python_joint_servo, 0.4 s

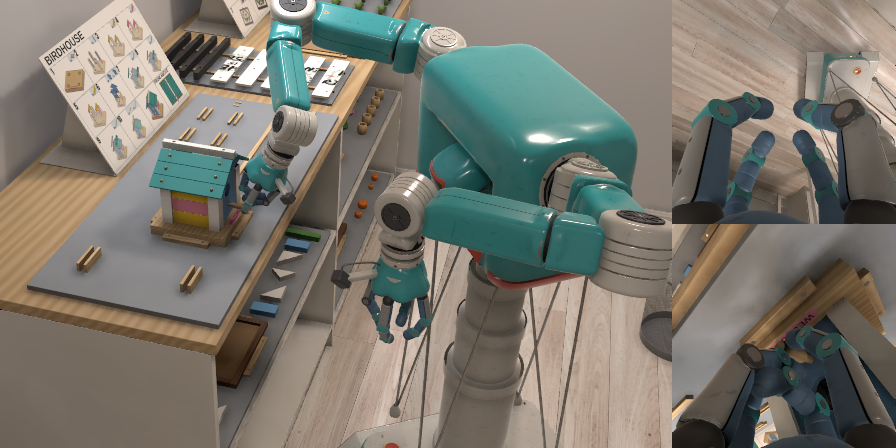R joints 91 57 -95 120 63 -78 121, 466 -227 67, 39 -19 -90, 75 -50 44, 0, tips 0 12 104, 11 0 124, 0 -15 79, -11 0 124. L joints 105 91 -91 118 -69 86 0, 388 359 216, 0 0 -100, 70 -72 0, 26, tips 0 19 123, 20 0 123, 0 -20 123, -20 0 124. Torso joints 389. Base. Camera 811 1270 1083, -28 -78 -57, -95 31 4
right.servo_j([1.580, 0.993, -1.653, 2.101, 1.098, -1.364, 2.116])
right.gripper.move(0.000)
right.move_thumb(0.000, 0.012, 0.104)
right.move_index(0.011, 0.000, 0.124)
right.move_middle(0.000, -0.015, 0.079)
right.move_ring(-0.011, 0.000, 0.124)
left.servo_j([1.839, 1.590, -1.588, 2.051, -1.211, 1.505, -0.005])
left.gripper.move(0.026)
left.move_thumb(0.000, 0.019, 0.123)
left.move_index(0.020, 0.000, 0.123)
left.move_middle(0.000, -0.020, 0.123)
left.move_ring(-0.020, 0.000, 0.124)
torso.move(0.389)
base.move(0.000, 0.000, 0.000)

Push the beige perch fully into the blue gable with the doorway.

right.servo_j([1.575, 0.998, -1.659, 2.072, 1.078, -1.355, 2.091])
right.move_thumb(0.000, 0.015, 0.102)
right.move_index(0.007, 0.000, 0.122)
right.move_middle(0.000, -0.017, 0.080)
right.move_ring(-0.007, 0.000, 0.122)
left.move_middle(0.000, -0.021, 0.123)
left.move_ring(-0.020, 0.000, 0.123)
